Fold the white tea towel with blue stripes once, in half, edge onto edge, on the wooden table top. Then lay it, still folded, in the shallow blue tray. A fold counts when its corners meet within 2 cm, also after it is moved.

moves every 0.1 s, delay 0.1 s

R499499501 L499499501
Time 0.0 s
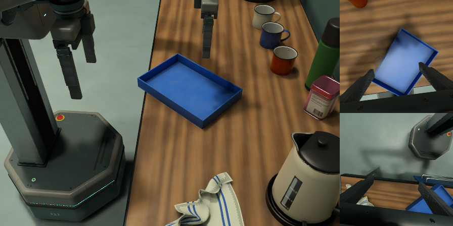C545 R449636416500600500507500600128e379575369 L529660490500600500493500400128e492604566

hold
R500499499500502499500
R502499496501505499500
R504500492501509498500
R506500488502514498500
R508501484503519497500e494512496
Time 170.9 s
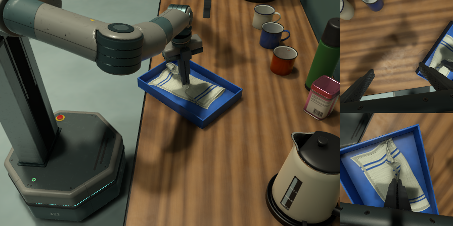C545 R514702492513599504593486534002e472613416 L534660551500600500493500400128e489605622

R504499506507500479500
R504499506507500480500
R503499505507500482500
R502498504505500487500
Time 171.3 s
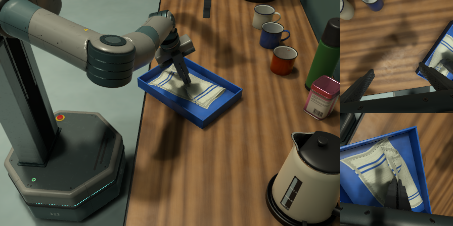C545 R516702494534593512588464531002e467616409 L534660550500600500493500400128e489605622

hold
hold
hold
hold
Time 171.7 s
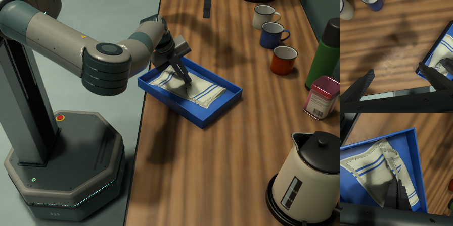C545 R516702495542589515584455530002e465619406 L534660550500600500493500400128e489605622

hold
R500498501502500493500
R502497502505500487500
R503496503507500482500
R504495503507500480500e484527485
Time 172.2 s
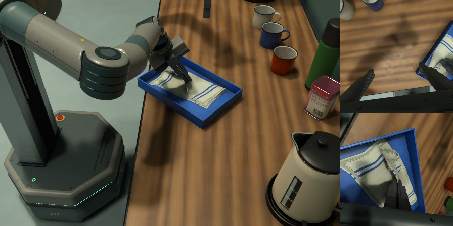C545 R517702495549585517581448529002e464621404 L534660551500600500493500400128e489605622

R504495504507500480500e484529487
R504495504506500481500e485528489
R503496503505500486500e489521493
Re493512495
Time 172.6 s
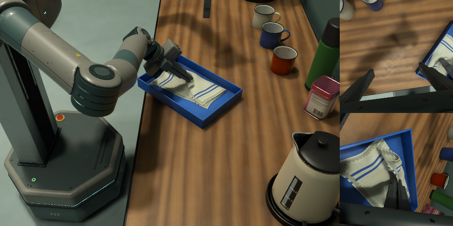C545 R518700496565572523568431524002e459630400 L534660550500600500493500400128e489605622

hold
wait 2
R499499501
R500498501
R501497502
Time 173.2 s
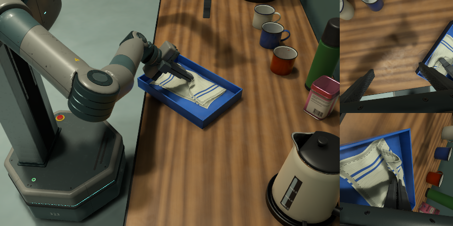C545 R519700496569568525565427523002e457633399 L534660550500600500493500400128e489605622

R501495504500500500511
R500493508
R496491512500500500511
R492491515
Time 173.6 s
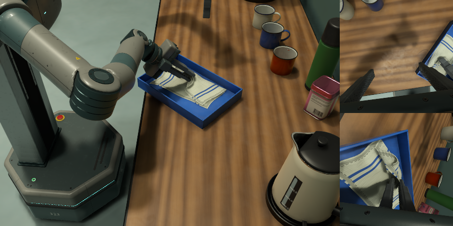C545 R519699497569569525565427523022e458632400 L534660550500600500493500400128e489605622

R487491517500500500507
R485492518
R482493519500499500505
R482493517
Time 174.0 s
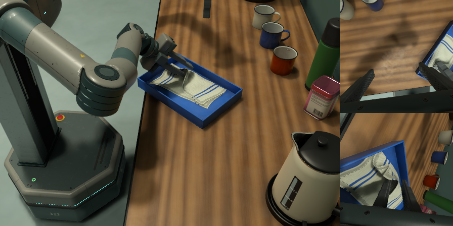C545 R516696503569569525565427523034e461633403 L534660550500600500493500400128e489605622

R482494516
R483495514
R486496511
R490496508
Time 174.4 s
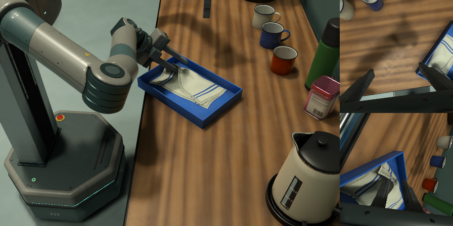C545 R510695507568569525565427523034e463634407 L534660550500600500493500400128e489605622

R494497505500500499503
Re503497504
hold
R499498501500500500500
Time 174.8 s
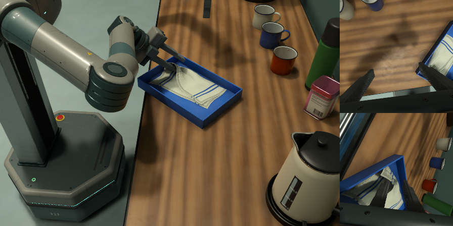C545 R508694509569568525564427523037e464635409 L534660550500600500493500400128e489605622

hold
hold
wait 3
R497500502
R495500504
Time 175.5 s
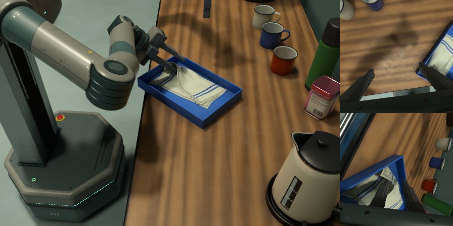C545 R508694509569568525564427523037e465634409 L534660550500600500493500400128e489605622

R493500506
R492500507500500500496
R493501505
R493503502500500500489
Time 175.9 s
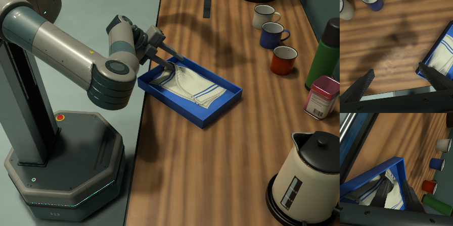C545 R507694510569568525564427523037e465635410 L534660550500600500493500400128e489605622

R494504500
R494504499500500500490
R494504499
R494504498500500500486
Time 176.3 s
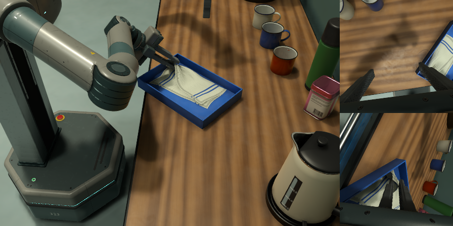C545 R505695511568568525564427523014e465636411 L534660550500600500493500400128e489605622

R495504498
R495504499
hold
hold
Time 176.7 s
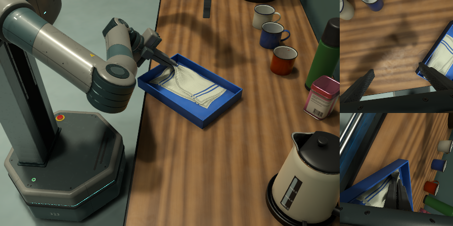C545 R504697511568568525564427523002e465638410 L534660550500600500493500400128e489605622

hold
R499499500
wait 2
R498496497499500501500
R496493495
R494489490499500503500
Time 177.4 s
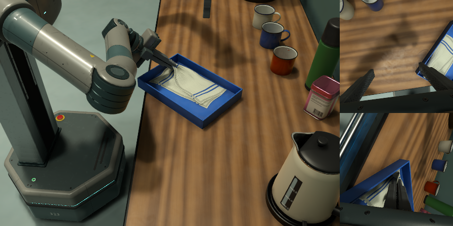C545 R503697510568569525565427523002e465638410 L534660550500600500493500400128e489605622

R491488486498500504500
R489488482498500506500
R486491480498501506500
R484496480498501506500
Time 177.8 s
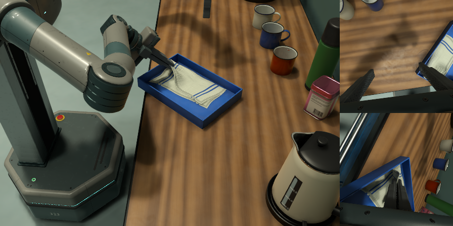C545 R501694506566572524567430525002e463633407 L534660550500600500493500400128e489605622

R483501481498500506500
R484506483
R485509486
R487511490
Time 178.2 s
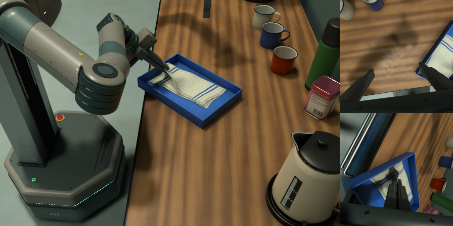C545 R496694500561576522572435526002e460630402 L534660550500600500493500400128e489605622

R490509493
R493507496
R496503499
hold
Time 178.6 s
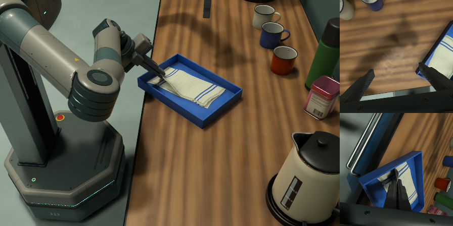C545 R493697497560577522572436526002e457633399 L534660550500600500493500400128e489605622

hold
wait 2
R498502498500495499500
R496505496500491499500
R495508494501487498500
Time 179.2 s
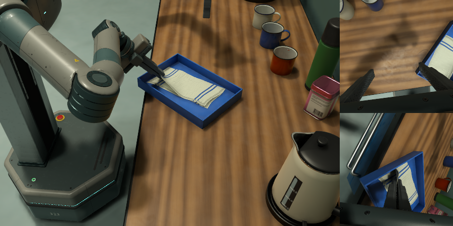C545 R493697497560577522572436526002e456633398 L534660550500600500493500400128e489605622

R495509493501485498500
R495508494501487498500
R496507496501490499500
R496505498
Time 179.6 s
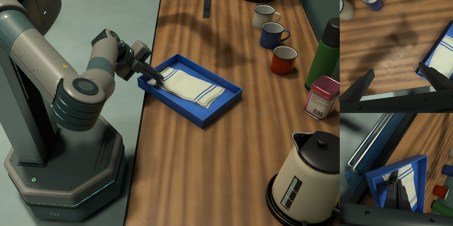C545 R492700495558575532566434536002e449632391 L533660550500600500493500400128e489605622

R497503498500497500500
hold
hold
hold
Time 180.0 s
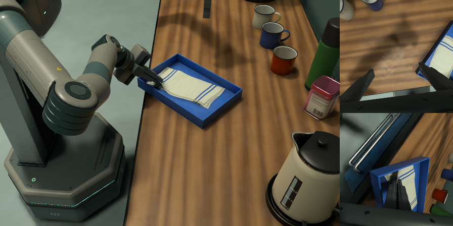C545 R491702494557574535563433539002e446632388 L534660550500600500493500400128e489605622

R499500501
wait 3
R500499501
R501497502500500500511
R502496502
R502495502500500500514
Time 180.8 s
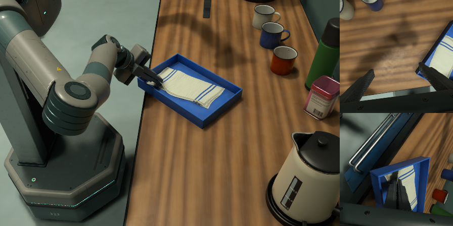C545 R491702494557574535564433539002e446632388 L534660550500600500493500400128e489605622

R501495502
R500494501
R497492499
R494491497
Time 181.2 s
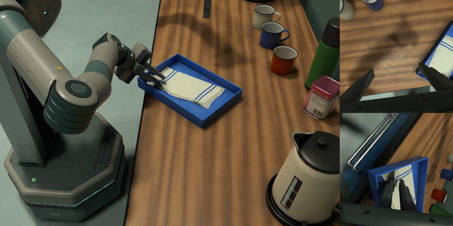C545 R492700495556575535564433539016e447631389 L534660550500600500493500400128e489605622

R491489496499500501500
R490488495498500502500
R490487495497500504500
R489486495496500505500
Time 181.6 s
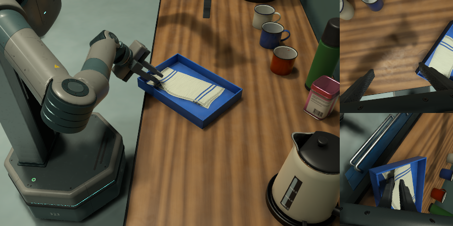C545 R490697493556575535564434539016e446629387 L534660550500600500493500400128e489605622

R489486495496500507500
R489485494495500508500
R490482495494500511500e512464506
R492478496492500513500
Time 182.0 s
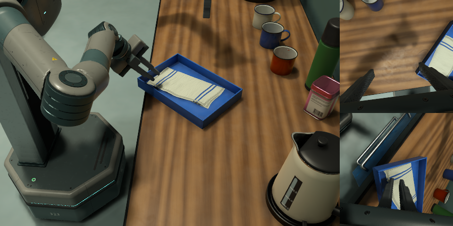C545 R487693491551580532568440542016e447623387 L534660550500600500493500400128e489605622

R499473496490501516500
R506470497489502518500
R515468497489503519500
R520467497489505519500
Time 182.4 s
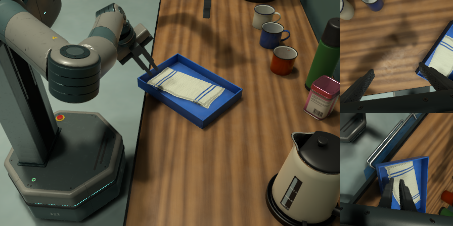C545 R486687490540588524576453546016e453609392 L534660550500600500493500400128e489605622

R526469497489506519500
R529471497490506519500
R530475498491506519500
R529480498492506518500e523482535
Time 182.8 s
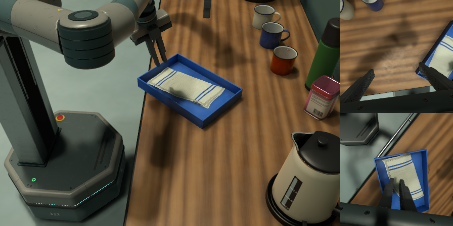C545 R494676488519598509586479546016e460595401 L534660550500600500493500400128e489605622

R522486499494505514500
R516490499496504510500
R508494500497503505500
hold
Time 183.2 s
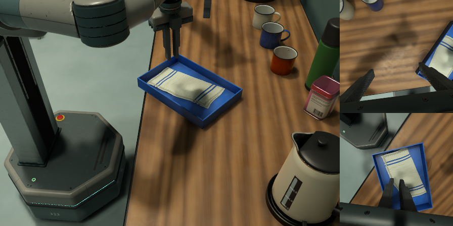C545 R502671488503600502591497542016e466590411 L534660551500600500493500400128e489605622

hold
hold
hold
hold
R499491500500500500534
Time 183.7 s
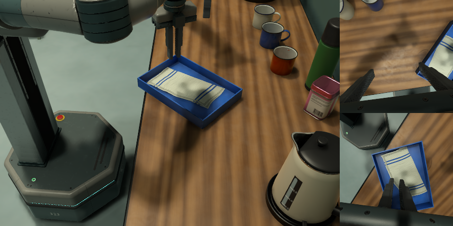C545 R503670488500600500592500540016e467590413 L534660550500600500493500400128e489605622

R499482500500500500540
R499473500500500500540
R499470500500500500524
R499473500
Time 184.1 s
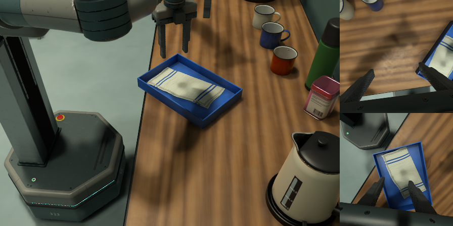C545 R504668488500600500592500540067e466588412 L534660550500600500493500400128e489605622

R499479500
R499486501
hold
hold
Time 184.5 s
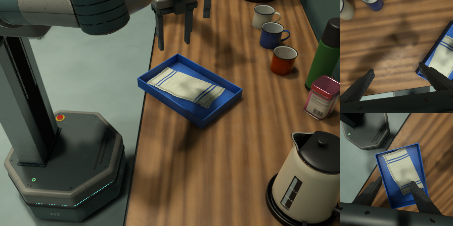C545 R504659488500600500592500540080e465584412 L534660550500600500493500400128e489605622

hold
hold
hold
hold
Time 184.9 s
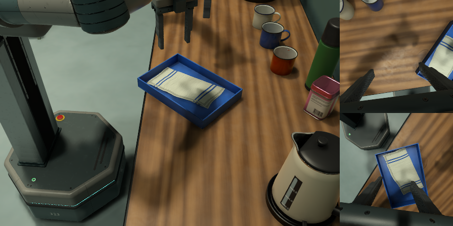C545 R504659488499600500592501540080e465584413 L534660550500600500493500400128e489605622

hold
hold
hold
hold
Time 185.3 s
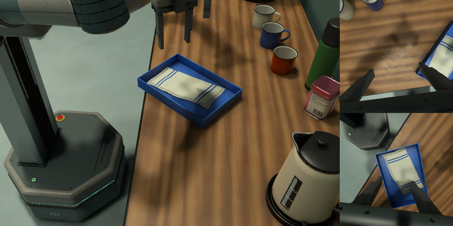C545 R504659488499600500592501540080e465584413 L534660550500600500493500400128e489605622

done
